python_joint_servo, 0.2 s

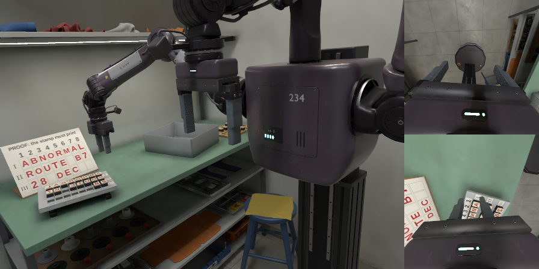R joints -21 132 -38 73 -35 54 -98, 340 -705 144, 0 0 -100, -23 97 0, 38. L joints 166 9 -124 105 -49 68 -172, 375 7 344, 0 0 -100, 0 -100 0, 110. Torso joints 667. Base. Camera 669 360 469, -59 -76 -27, -77 63 -8
right.servo_j([-0.358, 2.305, -0.659, 1.268, -0.604, 0.940, -1.712])
right.gripper.move(0.038)
left.servo_j([2.898, 0.163, -2.169, 1.829, -0.854, 1.179, -3.004])
left.gripper.move(0.110)
torso.move(0.667)
base.move(0.000, 0.000, 0.000)

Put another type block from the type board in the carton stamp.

right.servo_j([-0.375, 2.289, -0.739, 1.206, -0.516, 0.992, -1.867])
